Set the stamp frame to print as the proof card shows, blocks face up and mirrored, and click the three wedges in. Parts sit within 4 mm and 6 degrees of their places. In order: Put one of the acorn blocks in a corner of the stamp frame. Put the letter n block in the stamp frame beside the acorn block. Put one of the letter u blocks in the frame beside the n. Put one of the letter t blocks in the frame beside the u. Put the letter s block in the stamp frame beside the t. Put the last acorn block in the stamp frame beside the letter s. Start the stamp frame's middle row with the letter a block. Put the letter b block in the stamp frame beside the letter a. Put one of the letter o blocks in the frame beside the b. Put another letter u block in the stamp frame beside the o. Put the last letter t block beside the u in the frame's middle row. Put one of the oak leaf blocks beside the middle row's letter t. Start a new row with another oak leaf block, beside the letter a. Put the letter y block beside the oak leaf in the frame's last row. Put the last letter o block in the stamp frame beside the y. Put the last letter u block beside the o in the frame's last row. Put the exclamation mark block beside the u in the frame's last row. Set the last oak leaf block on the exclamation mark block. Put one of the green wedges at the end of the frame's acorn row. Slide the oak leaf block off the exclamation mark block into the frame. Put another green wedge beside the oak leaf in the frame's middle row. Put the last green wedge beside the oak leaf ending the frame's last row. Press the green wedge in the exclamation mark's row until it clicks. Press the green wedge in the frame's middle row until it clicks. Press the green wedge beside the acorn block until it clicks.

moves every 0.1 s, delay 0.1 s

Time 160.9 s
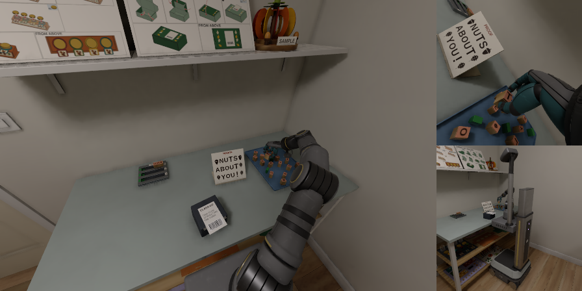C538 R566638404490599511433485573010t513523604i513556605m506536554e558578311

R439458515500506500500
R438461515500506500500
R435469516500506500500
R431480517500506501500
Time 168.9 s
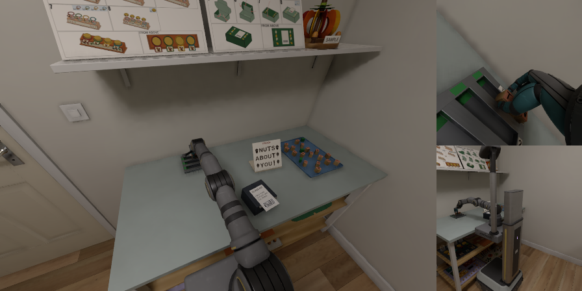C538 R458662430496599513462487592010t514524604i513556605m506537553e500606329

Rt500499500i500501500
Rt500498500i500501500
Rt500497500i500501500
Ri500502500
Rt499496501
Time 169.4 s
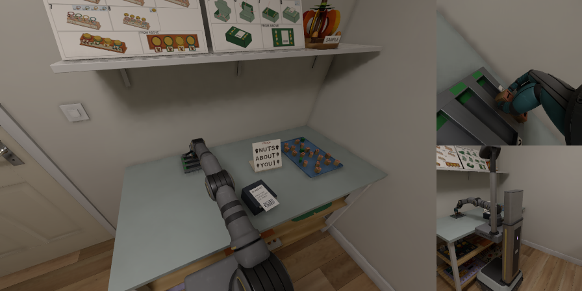C538 R458662430496599513462487592012t514523604i513558606m506537553e500606329

hold
R500498500t499496501
R500488500t499495500i500499499
R501476500t499494500i500500499
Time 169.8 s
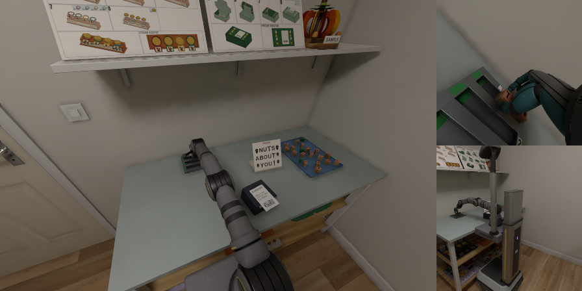C538 R458662430497599513463487592014t514522604i513560606m506537553e500606329

R503468500t499497500m500499503
R506465499i500501501m500500505
R510456498m500499506
R516446497500501500500t500501500m500500505
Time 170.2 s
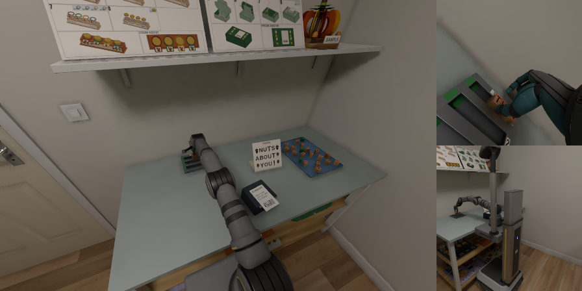C538 R459653430497599513462487592019t513517605i513560605m506537556e501601329

R530441494m500500504
R544446490500502500500
R558457487500503500500m499500502
R565467485500503501500
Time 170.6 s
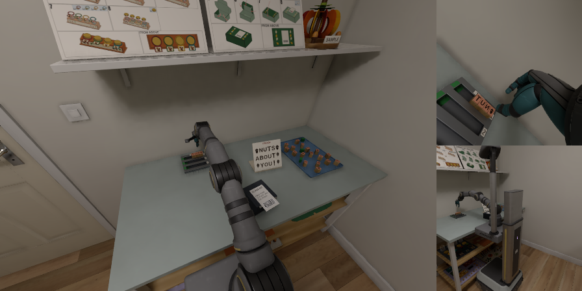C538 R468635429497599513464486592018t513518605i513560606m506536561e506587325

R570476485500503500500
R573480485500503500500
R574484485500503500500
R574486485500504500500
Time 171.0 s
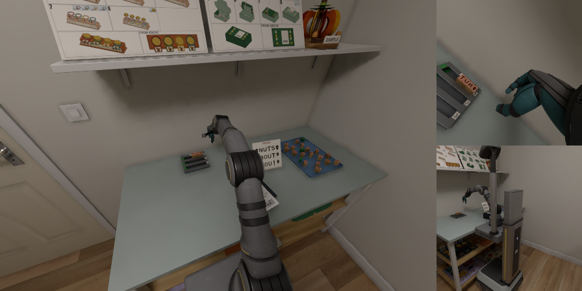C538 R491625424497599514467485593018t513518605i513560606m505536562e517572317

R574487484
R574488484499504500500
R575488484499503501500
R574489485500504501500
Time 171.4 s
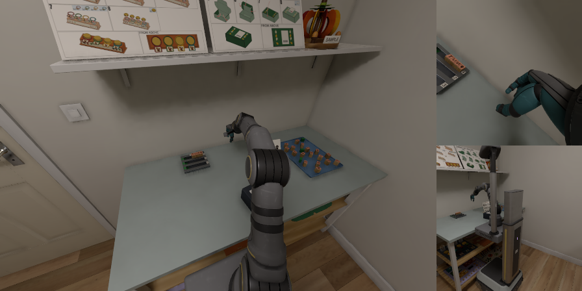C538 R513621419497599515471485594018t513518605i513560606m505536562e529565311

R574490485500503500500
R574492485500504500500
R575495485500503500500
R575498485500504500500
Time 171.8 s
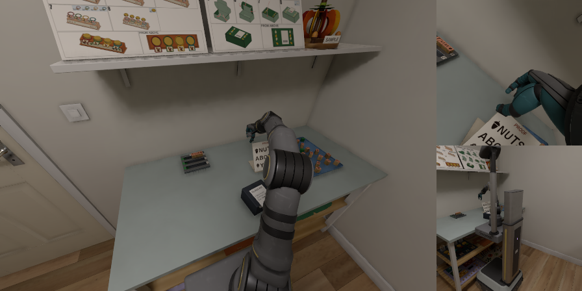C538 R539617414497599515475485596018t513518605i513560606m505536562e538564306

R575500484500503500500
R574501484500504500500
R575502484500504500500
R573505485500504500500
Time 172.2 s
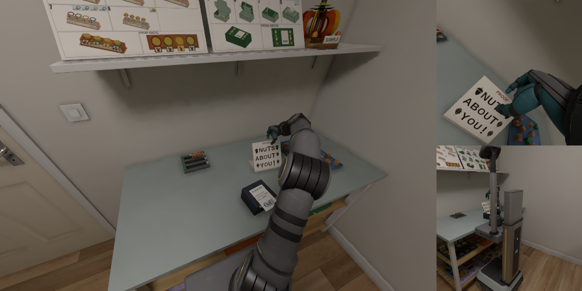C538 R569616408497599515479485597018t513518605i513560606m505536562e547566306

R566513487500503500500
R556519489500502500500
R541521492500502500500
R527517494
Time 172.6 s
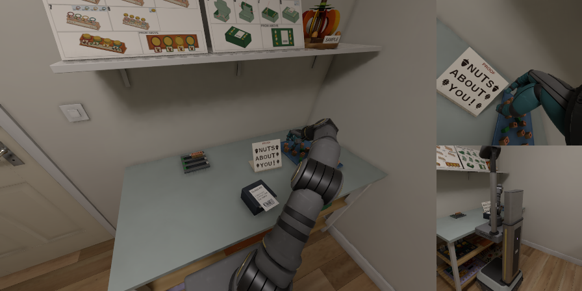C538 R592620404497599515483485597018t513518605i513560606m505536562e557573307

R513510497
R505504499
hold
hold
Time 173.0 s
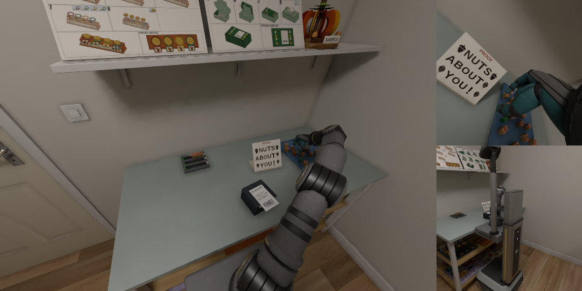C538 R599624402497599515484484598018t513518605i513560606m505536562e560576308

hold
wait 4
R499500501 B500497500
B500490500
B500478500
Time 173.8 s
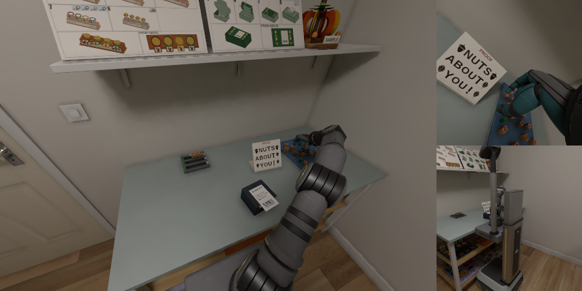C538 R600624402498599515484484598018t513518605i513560606m505536562e561576308

B500466500
B500454500
B500445500
B500438500
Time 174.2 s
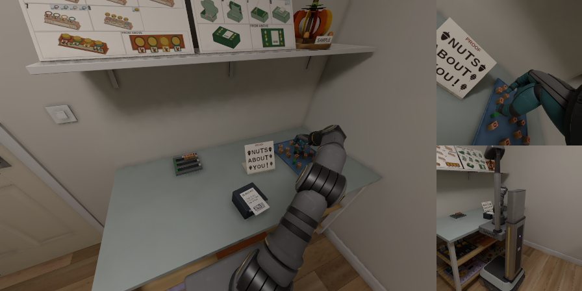C538 R600624403498599515484485598018t513518605i513560606m505536562e561576308

B500433500
R500500500 B500430500
B501429500
B501431500
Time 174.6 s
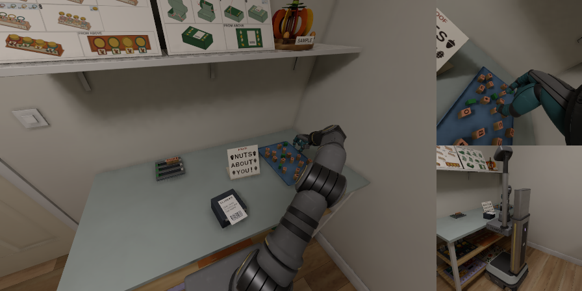C538 R599624402498599515484485598018t513518605i513560606m505536562e557576307

B500434500
B500440500
B500448500
B500458500
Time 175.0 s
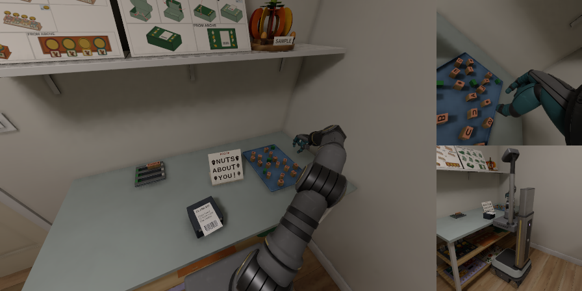C538 R599625402497599515484485598018t513518605i513560606m505536562e557576307

B500468500
B500480500
R498499500
hold
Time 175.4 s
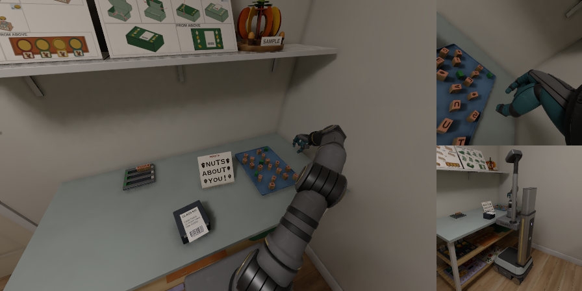C538 R599625402497599515484485598018t513518605i513560606m505536562e559576307

hold
hold
hold
hold
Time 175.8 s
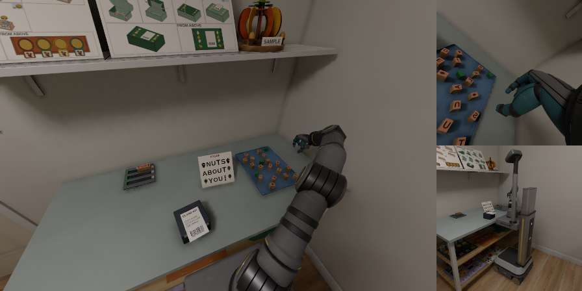C538 R599624402498599515484485598018t513518605i513560606m505536562e560576308

R499501500
R500507500
R500515501
R501528501
R502539501
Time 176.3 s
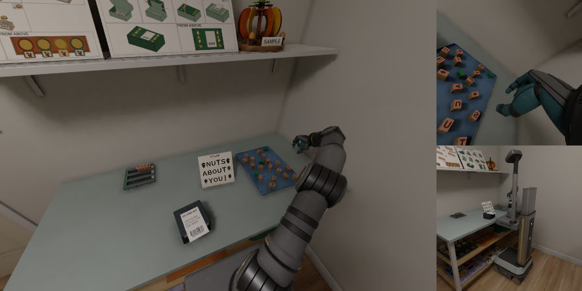C538 R599626402498599515484485598018t513518605i513560606m505536562e561577308

R502548501
R502551502
R501548502
R501543501
